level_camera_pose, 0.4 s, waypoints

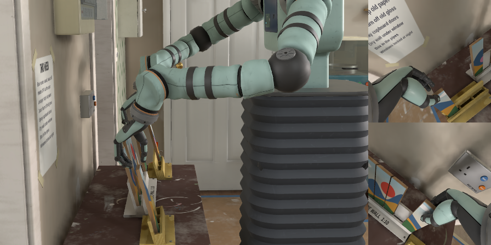R -159 338 1712, 25 95 -18, -97 25 -3, 6, tips 13 30 105, 18 49 105, 4 49 105. L -115 325 1233, 24 94 26, 97 -26 4, 20, tips 13 -23 104, 18 -56 105, 3 -55 106. Base. Camera 531, 0 19 98, 100 0 0
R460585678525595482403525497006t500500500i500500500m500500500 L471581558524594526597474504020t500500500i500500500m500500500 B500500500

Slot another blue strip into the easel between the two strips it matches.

R460584678525595482403525497000t499503499i500498499m500497499 L474592558524594526597474504020m500501500
